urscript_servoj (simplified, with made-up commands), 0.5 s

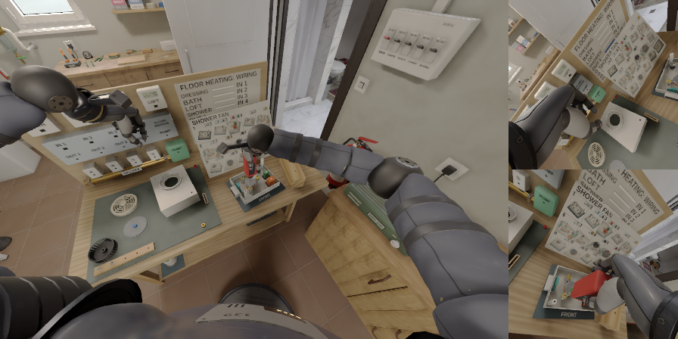R joints 74 9 -84 89 43 -73 59, 559 92 237, 0 -1 -100, 92 39 0, 36, tips 13 20 124, 22 70 125, 4 73 125, -13 66 121, -28 67 109. L joints 99 88 -85 121 73 -74 43, 468 399 388, 0 0 -100, -99 -13 0, 6, tips 15 -32 124, 16 -62 126, 7 -44 74, -10 -40 66, -22 -39 59. Torso joints 810. Base. Head 8 50. Camera 125 10 717, 64 9 -77, 14 -99 0
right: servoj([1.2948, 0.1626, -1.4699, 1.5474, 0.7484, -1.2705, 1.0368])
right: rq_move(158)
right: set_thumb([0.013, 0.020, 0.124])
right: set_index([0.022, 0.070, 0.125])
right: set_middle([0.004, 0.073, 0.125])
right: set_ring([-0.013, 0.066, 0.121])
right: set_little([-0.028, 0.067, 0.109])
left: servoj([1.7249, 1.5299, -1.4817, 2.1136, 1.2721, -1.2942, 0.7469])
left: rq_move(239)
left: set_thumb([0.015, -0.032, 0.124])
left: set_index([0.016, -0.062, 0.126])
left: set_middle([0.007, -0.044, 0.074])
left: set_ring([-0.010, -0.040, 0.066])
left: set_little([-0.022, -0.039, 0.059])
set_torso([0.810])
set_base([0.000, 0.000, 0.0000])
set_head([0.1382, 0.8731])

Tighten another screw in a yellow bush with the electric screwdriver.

right: servoj([1.3058, 0.2040, -1.4842, 1.5401, 0.8526, -1.1318, 0.8205])
right: rq_move(200)
right: set_thumb([0.029, 0.053, 0.114])
right: set_index([0.020, 0.052, 0.120])
right: set_middle([0.003, 0.061, 0.122])
right: set_ring([-0.012, 0.063, 0.120])
left: servoj([1.7238, 1.5278, -1.4827, 2.1093, 1.2720, -1.2928, 0.7452])
left: rq_move(238)
left: set_index([0.015, -0.061, 0.126])
left: set_ring([-0.010, -0.040, 0.065])
set_base([0.000, 0.000, 0.0005])
